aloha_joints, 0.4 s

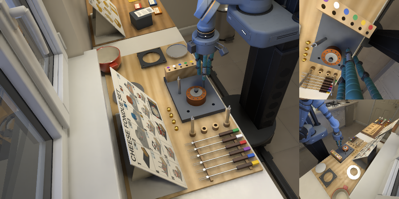R joints 32 -89 29 124 -9 31 70, 362 173 918, 0 0 -100, -35 -94 0, 29. Torso joints 794. Base. Camera 694 929 1662, -7 -68 -73, -96 24 -13
[0.562, -1.556, 0.510, 2.163, -0.152, 0.544, 1.221, 0.23, 0.794, 0.000, 0.000, 0.000]

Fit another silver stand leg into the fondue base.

[0.533, -1.529, 0.405, 2.151, -0.186, 0.680, 1.184, 0.23, 0.794, 0.000, 0.000, 0.000]
